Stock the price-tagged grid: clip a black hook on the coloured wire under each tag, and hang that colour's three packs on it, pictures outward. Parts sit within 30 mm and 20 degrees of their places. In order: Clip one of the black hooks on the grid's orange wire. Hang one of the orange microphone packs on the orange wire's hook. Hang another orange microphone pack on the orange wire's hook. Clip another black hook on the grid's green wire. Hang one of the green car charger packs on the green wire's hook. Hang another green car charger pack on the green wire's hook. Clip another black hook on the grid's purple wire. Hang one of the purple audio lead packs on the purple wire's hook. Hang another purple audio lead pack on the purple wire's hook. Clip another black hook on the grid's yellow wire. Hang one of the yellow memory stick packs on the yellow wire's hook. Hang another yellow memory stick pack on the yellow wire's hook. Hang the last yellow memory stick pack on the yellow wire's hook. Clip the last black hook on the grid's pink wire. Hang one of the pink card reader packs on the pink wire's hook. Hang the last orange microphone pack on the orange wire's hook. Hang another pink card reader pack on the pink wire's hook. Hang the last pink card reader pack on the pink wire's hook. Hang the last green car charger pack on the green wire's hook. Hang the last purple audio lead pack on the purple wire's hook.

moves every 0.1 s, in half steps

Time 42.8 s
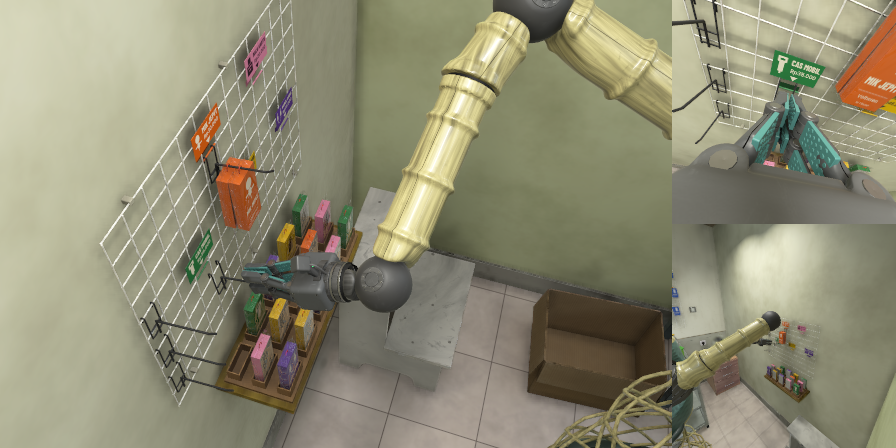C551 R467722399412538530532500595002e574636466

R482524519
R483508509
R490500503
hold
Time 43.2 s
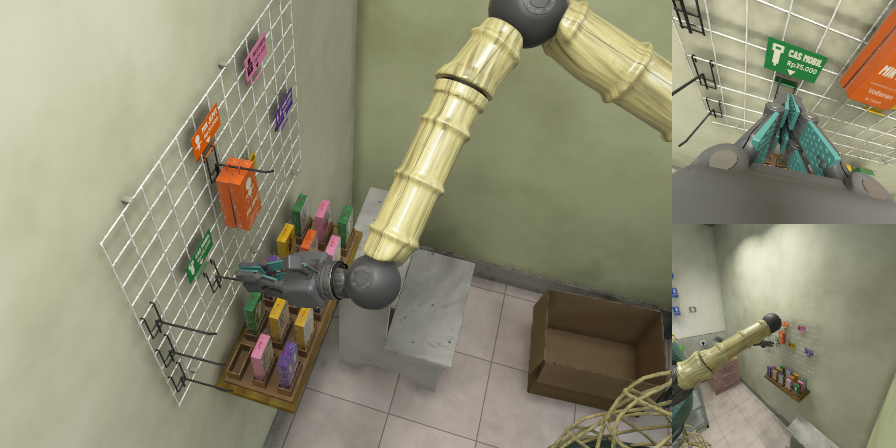C551 R464727403413539529532499595002e573638467

hold
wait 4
R502498498
hold
hold
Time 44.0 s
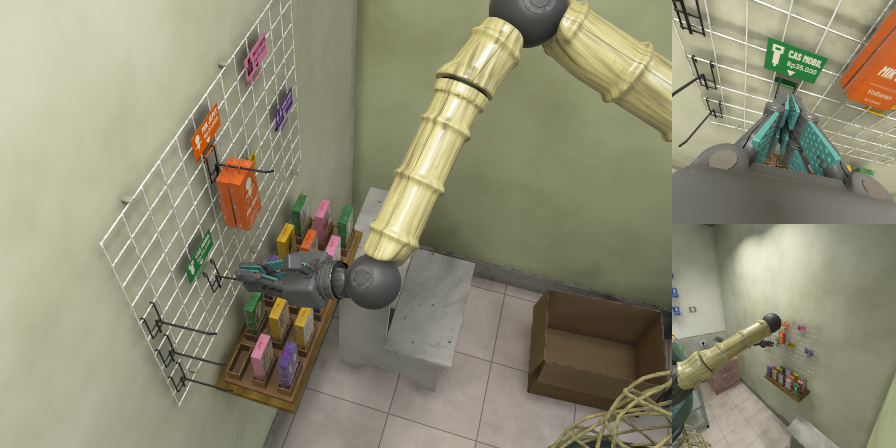C551 R464726403413538529532499595002e573638467

hold
R490500501498500500500
R482500505
R479500506
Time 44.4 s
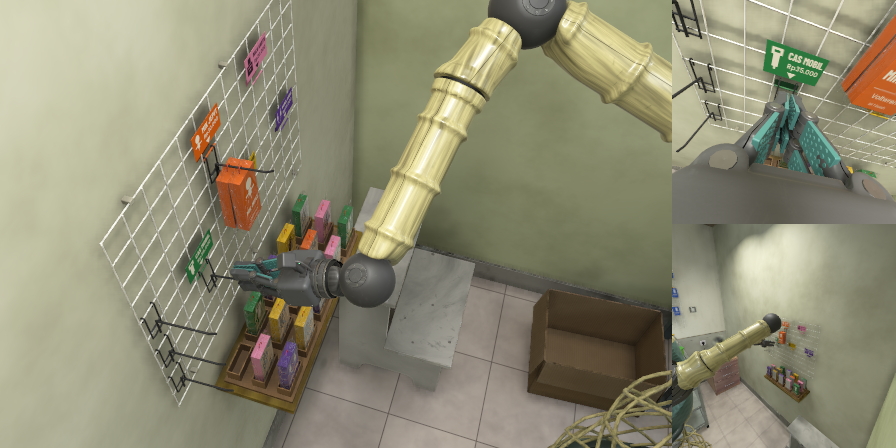C551 R461726404413539529532500595002e573639467

R482502505
R492508501498500500500
R498516500
R500522500500500502500
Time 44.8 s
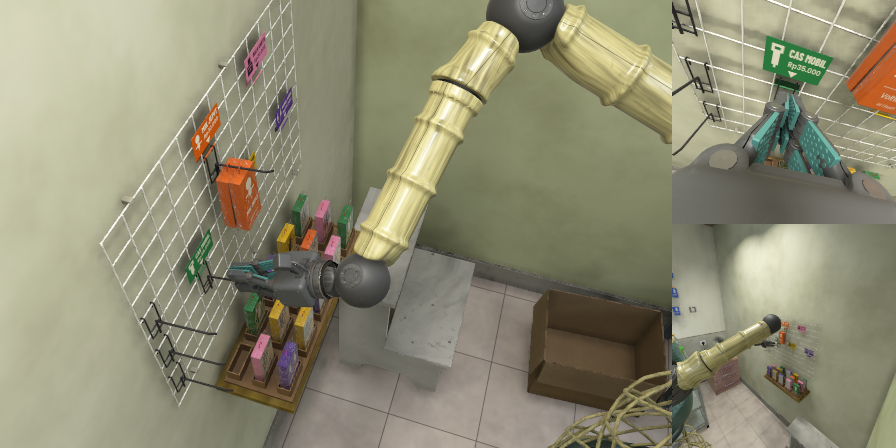C551 R460728404413539529532501595003e572640467

R500518500502500504500
R500514500502500504500e494516502
R500510498502500502500
R502506498502500504500
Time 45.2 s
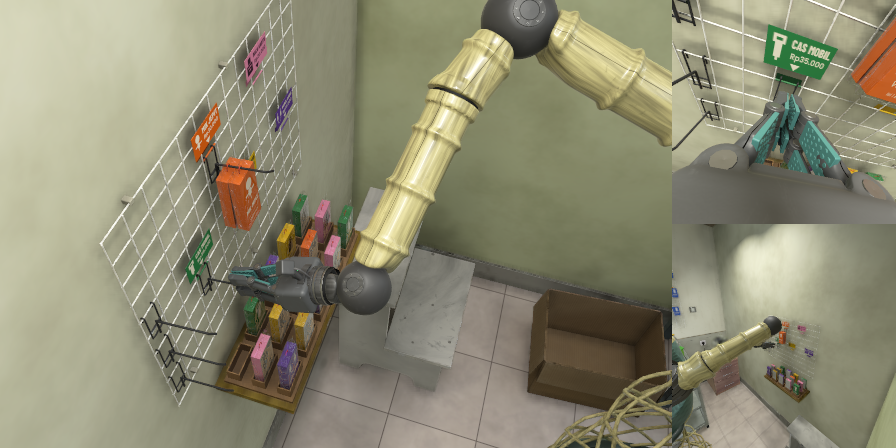C551 R460731404411536529532501595002e571643466

R504504498502500506500
R504502496
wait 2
R502498498500500500500
hold
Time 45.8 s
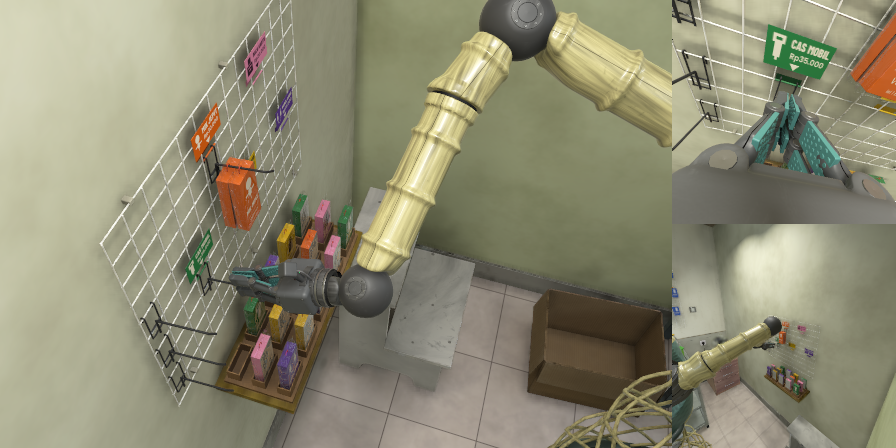C551 R460732404411534529532501595002e571644466

hold
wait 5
R502500500500500500514
hold
hold
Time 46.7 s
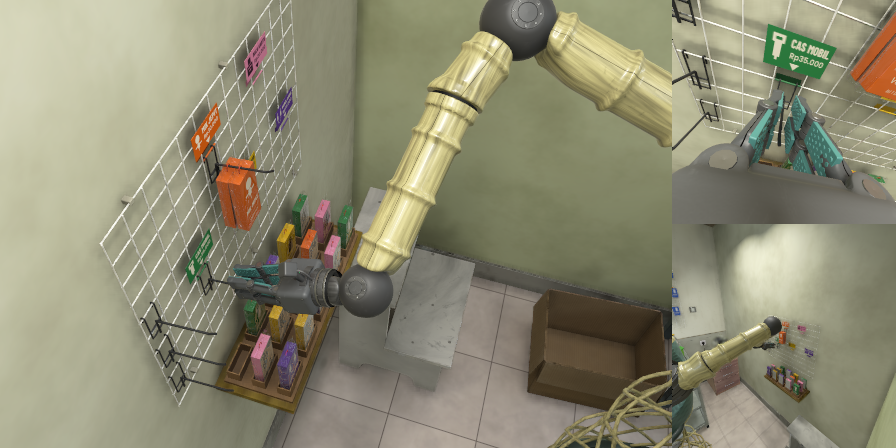C551 R460732404411534529532501595014e571644466

hold
R502498498500500500518
R517494491
R537490487498500500500
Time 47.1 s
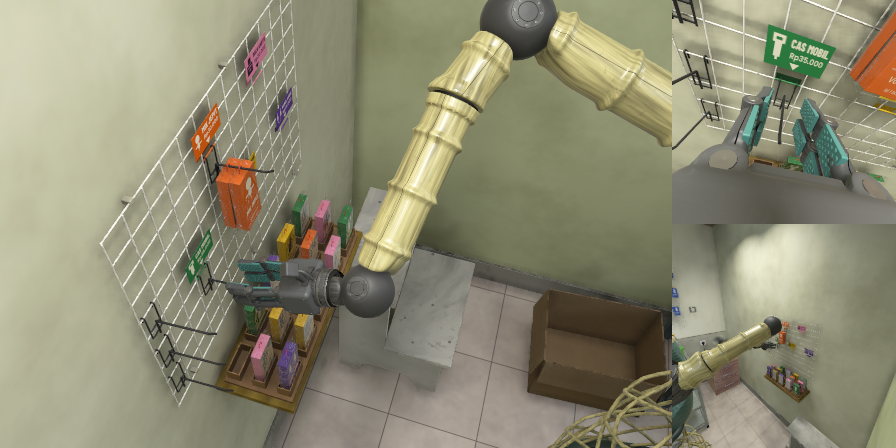C551 R462731404411534529532501595038e571643466

R558490482486502495500
R571496485473504492500e525496544
R570518499455510486500e530520573
R561542517439514479500e535544591
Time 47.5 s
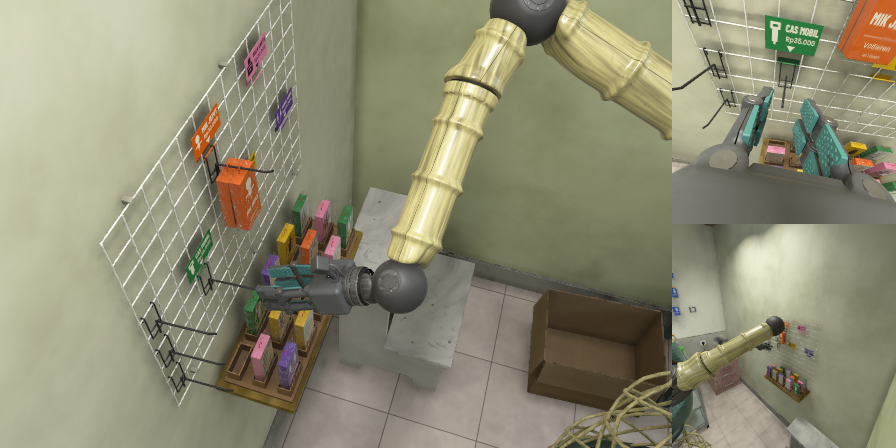C551 R474731401413542526534514593038e576643476

R539560537436518475500e539558597
R518568550436522475500e539566591
R498570554436528473500e536568579
R486570557436530469500
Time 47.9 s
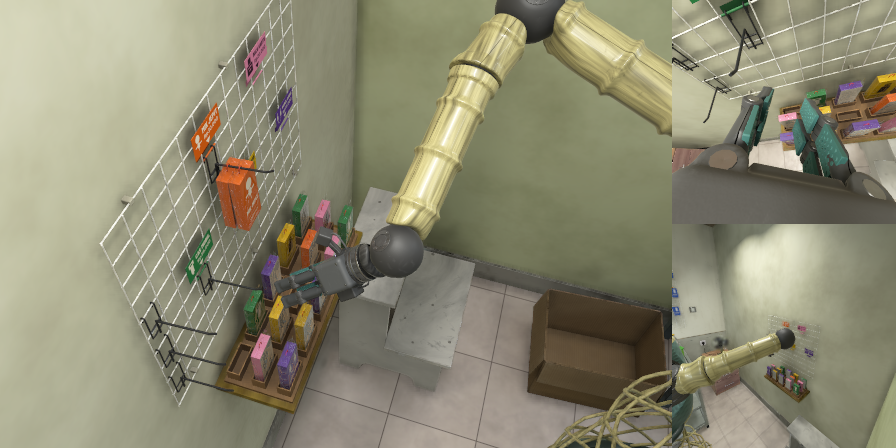C551 R481746410428568511556549566038e584656495

R475570558438534467500
R470566556442538467500
R462564553445542464500e506558521
R456560549447544462500e497566510
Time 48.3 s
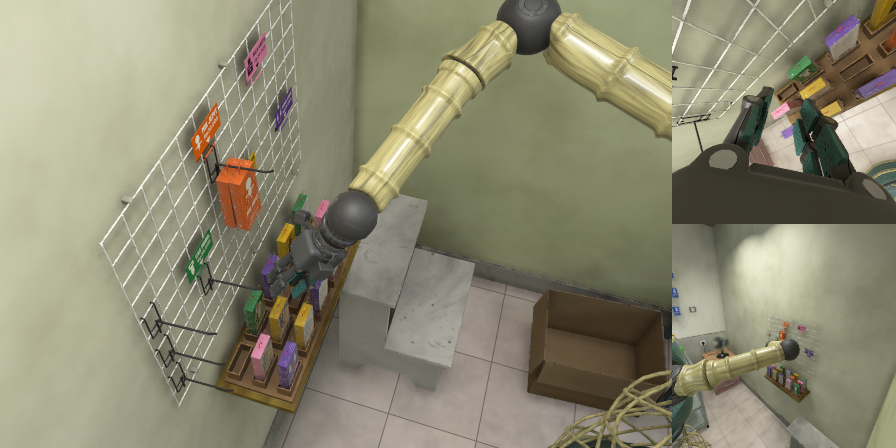C551 R475761423449586494583551522038e587669502

R448556544449544460500
R447552540455544460500
R452546528465540465500
R461534517474530474500
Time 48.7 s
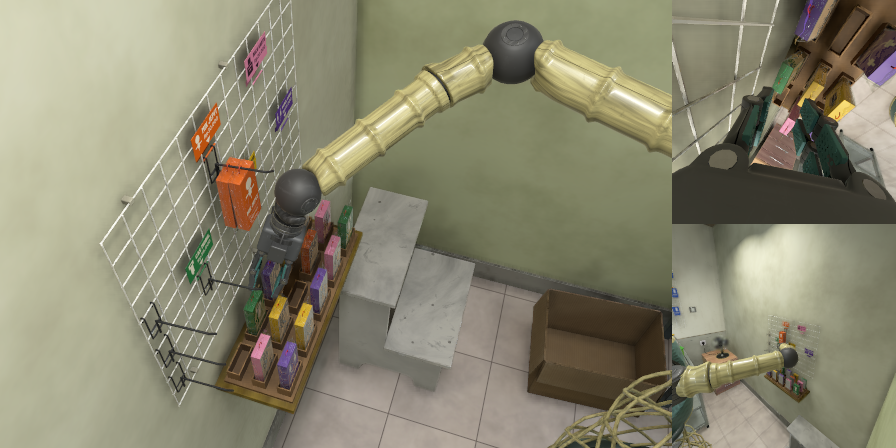C551 R465771431469592478594527482038e582683498

R471518510485518485500
R481508507
R494504502500502500500
hold
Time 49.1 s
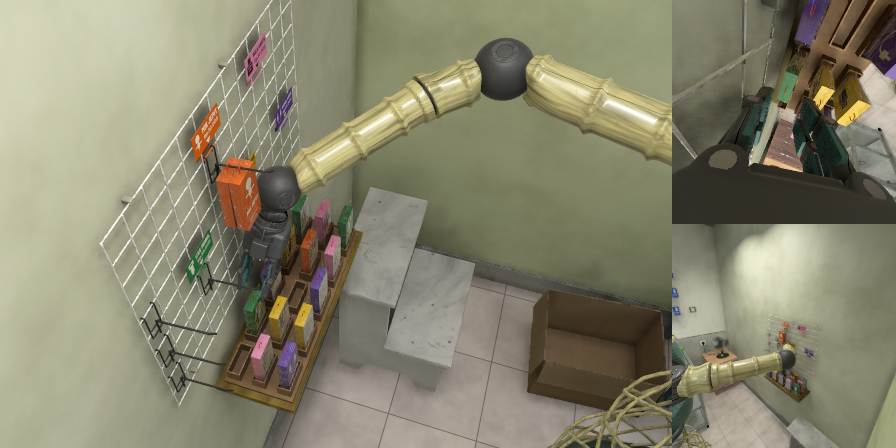C551 R459776434476593472594515469038e579688494

R500498500
hold
hold
R500504498500500500494
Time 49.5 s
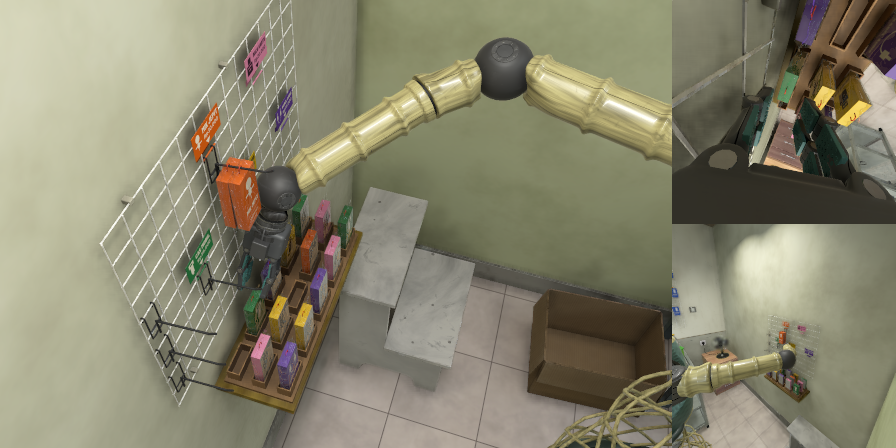C551 R459776434475593472594516469038e579688495

R502526498500498496500
R504546496500498494500
R504544496498500494500
R504528496498500496468
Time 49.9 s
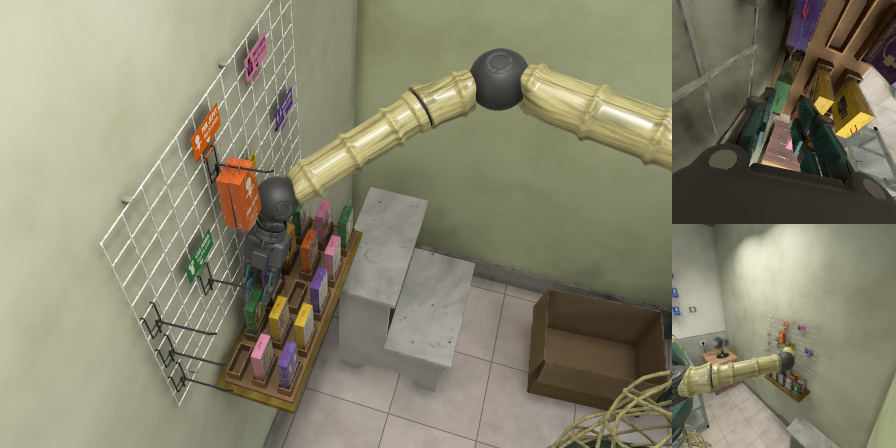C551 R460784433480594471595511469029e577692492

R502510498
hold
hold
R500496500
R500484500
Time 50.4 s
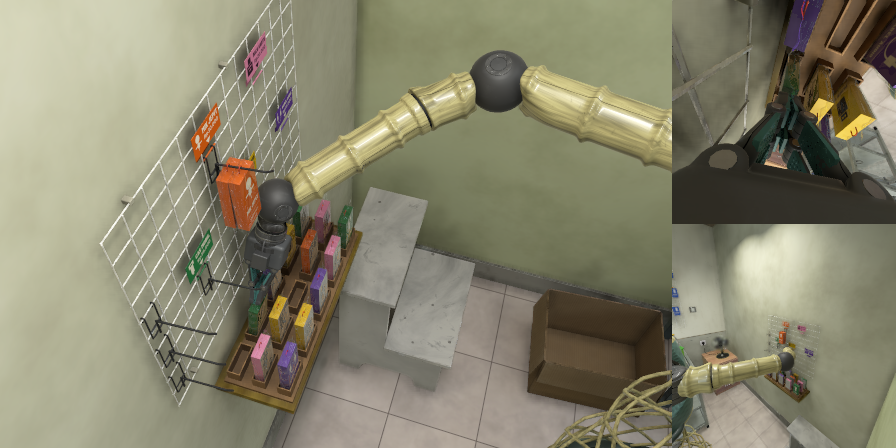C551 R460785433480594471595511469000e577693492

R502468498
R504452498
R508444497502500502500
R521446492505500512500
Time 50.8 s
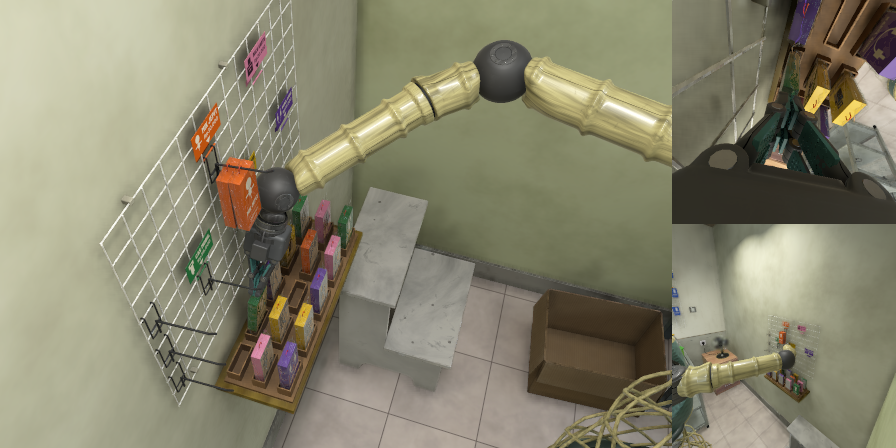C551 R461776433479594472594512469000e579688494

R533448489508500523500
R541442485508498525500
R539432483506498523500
R528420476503500512500
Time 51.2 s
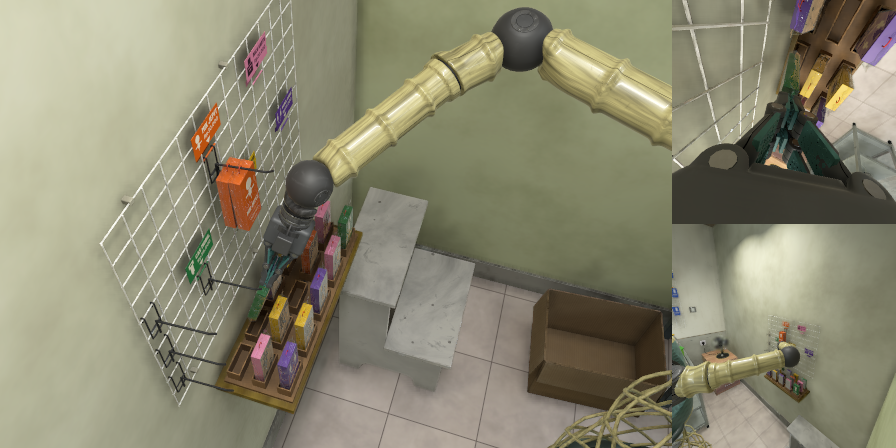C551 R468763430462590477591531471000e587676504

R521410467
R522410454503500490500
R529416440503502482500
R531428432506504472500
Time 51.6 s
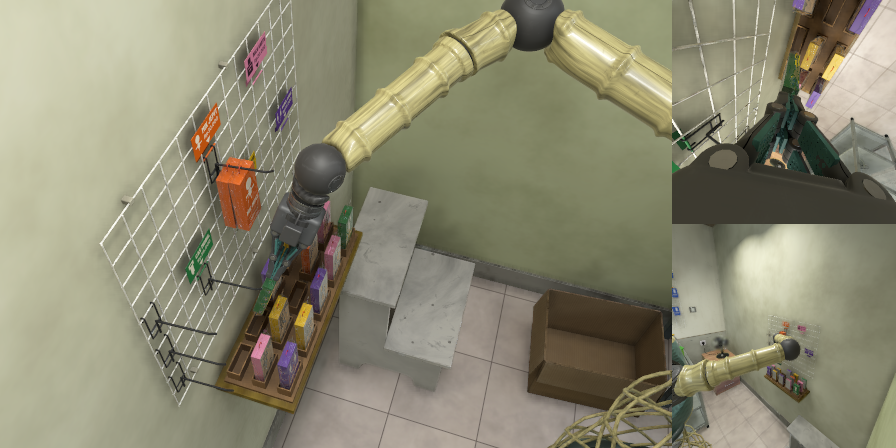C551 R474743421466592479592527470000e588664502

R532440428509504465500e457458436
R528450426511502461500e448468424
R524456424511502459500
R513466433509500465500
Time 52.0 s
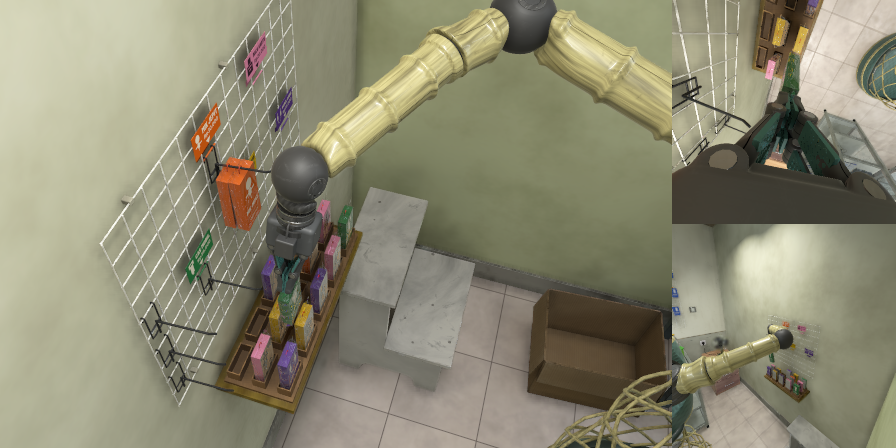C551 R480733407488598485595507470000e578656486

R498474448506500472500
R478482472504500478500
R462490495501498484500
R465498505499498490500
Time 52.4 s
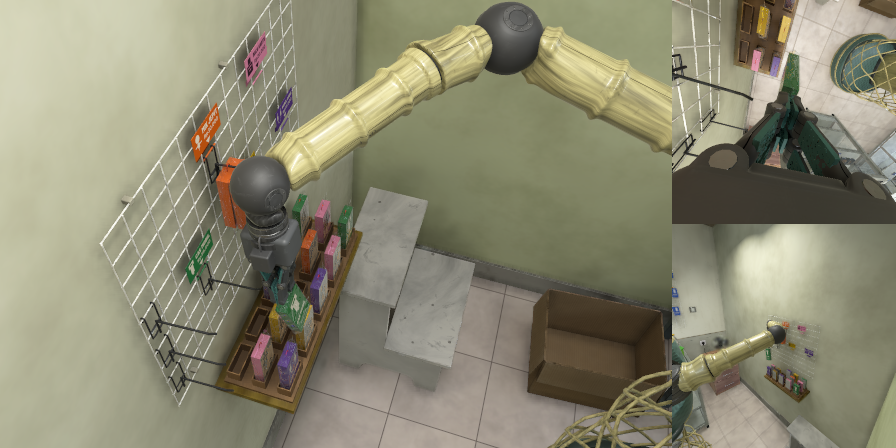C551 R477727399508599490595489470000e569656472

R477500506500500494500
hold
hold
hold
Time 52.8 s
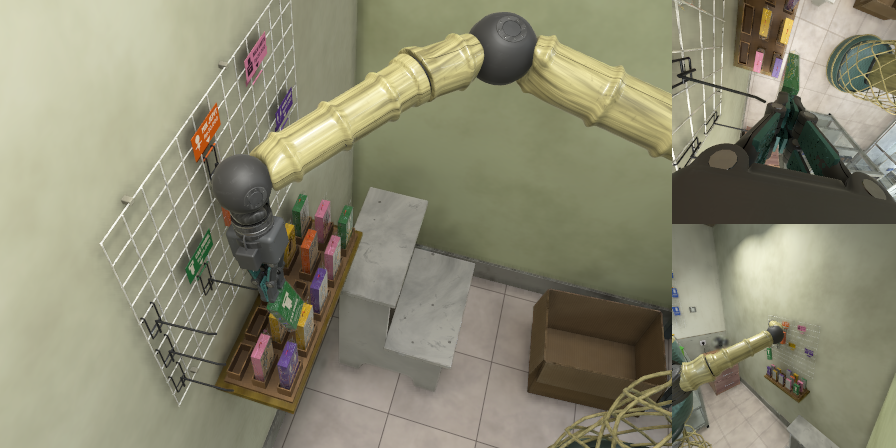C551 R473727400512599490594485470000e567658469

hold
hold
hold
R490498503
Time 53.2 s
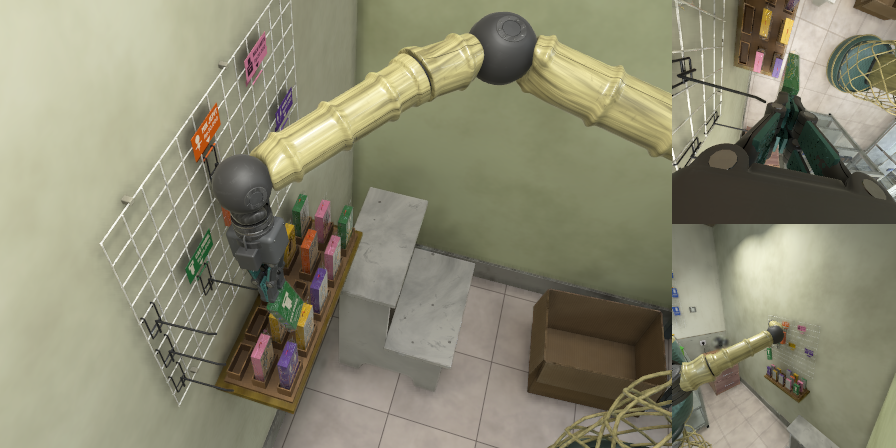C551 R473727400512599490594485470000e567658469

R481498507500502502500
R477500506
R479500506
R481500507
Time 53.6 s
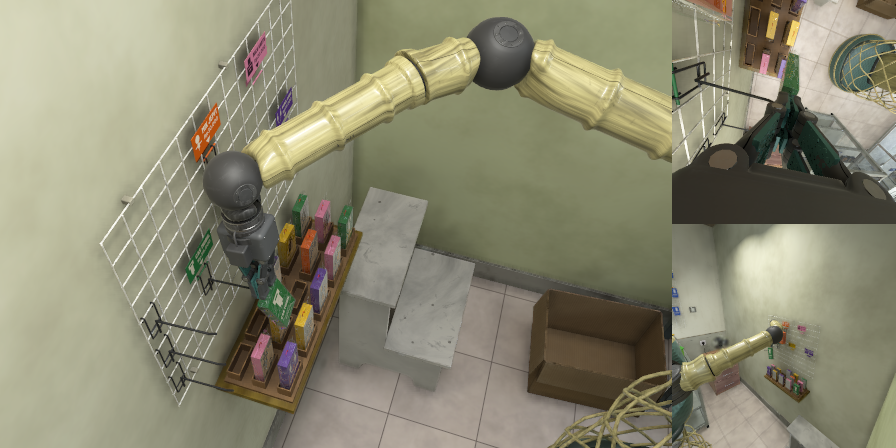C551 R468727401511599489594486469000e566659466

R484502505
R484506505502500504500
R482510505503500508500
R475510508503500512500
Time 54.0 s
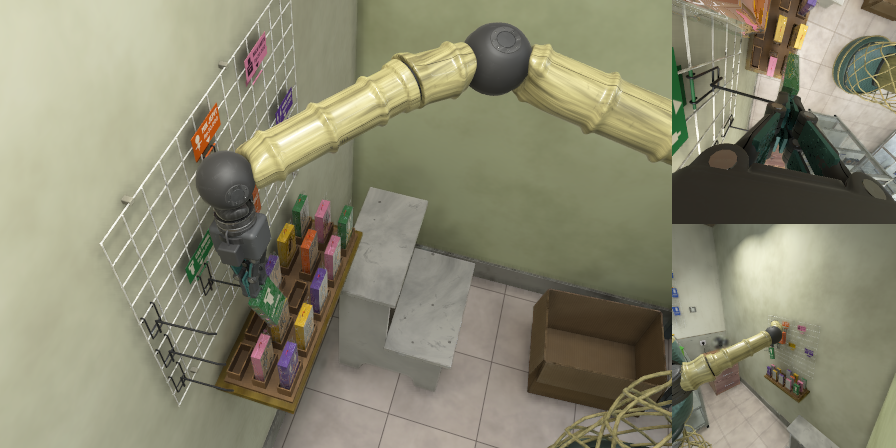C551 R465728403509599490594488469000e565660465

R467506509505500514500
R463504511505500514500
R463504511505500514500
R469504510505500514500
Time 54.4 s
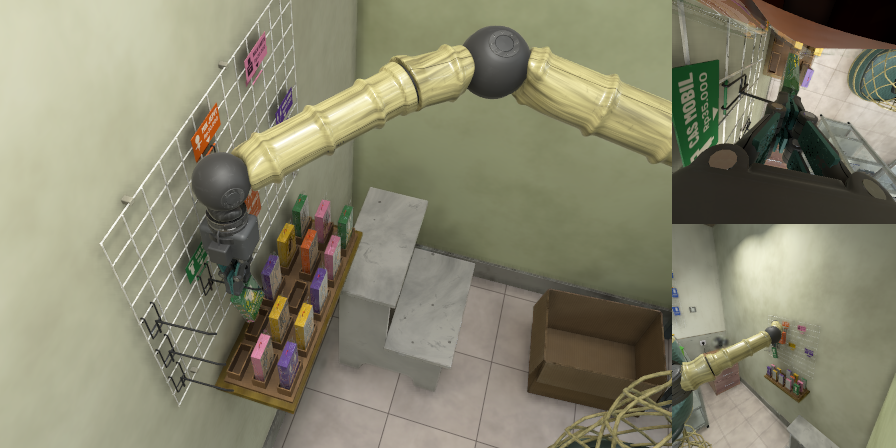C551 R456730405498600494595500469000e564660463

R477502506503500510500
R490500503502500506500
hold
hold
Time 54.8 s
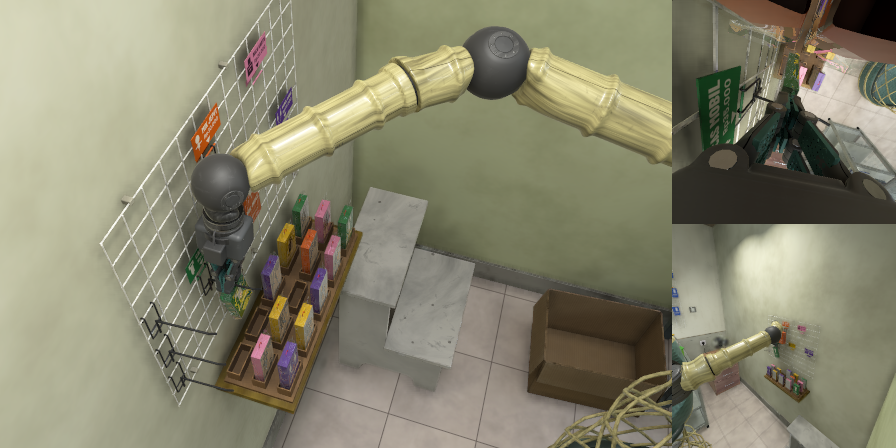C551 R453731406493600495595505469000e564660463

R502498500500500500510
R500498500500500500508
hold
hold
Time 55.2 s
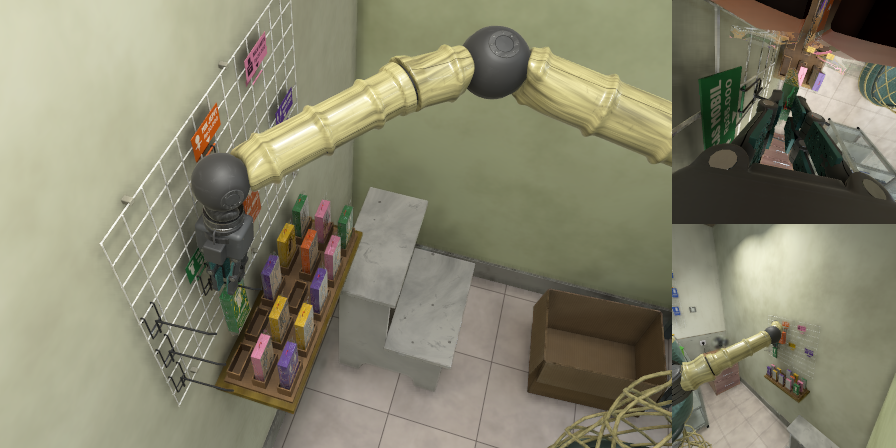C551 R453731407493600495595505469014e564660463

hold
R502492498
R502484498
R504476498
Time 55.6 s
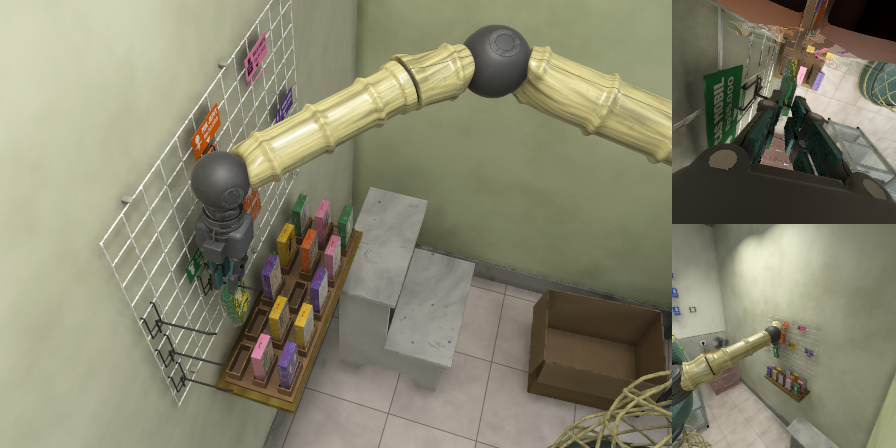C551 R453729406493600495595505469014e564659463

R508474499500502500500
R527480494500504500500
R547490488500510500500
R571502491498532500500
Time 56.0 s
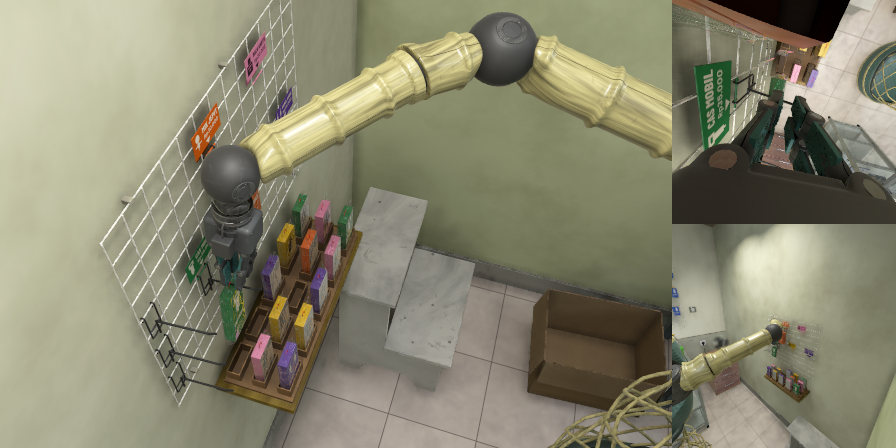C551 R459725405492600496594506465014e567655467

R586514505496556498500
R582524528494568500500
R574536554494576500500
R559542573494578498500
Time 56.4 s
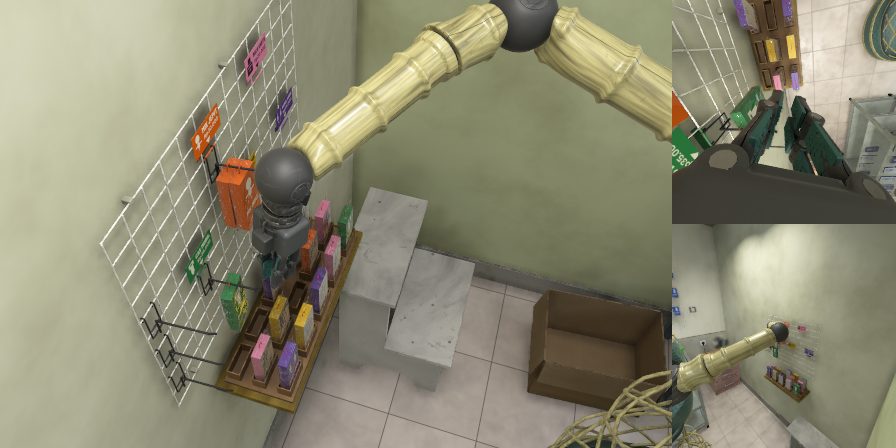C551 R477731411490599497566505425014e577649482

R546546582494578500524
R533548589494578502500
R525548592492578501500
R519544592492578501500
